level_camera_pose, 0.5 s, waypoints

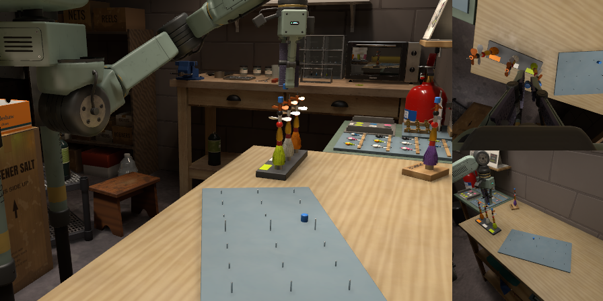R 141 94 1002, -1 100 -1, 0 -1 -100, 11. Base. Camera 310, 0 25 97, 100 0 0
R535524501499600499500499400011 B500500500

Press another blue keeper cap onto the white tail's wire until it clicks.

R539526512500600500495500400000
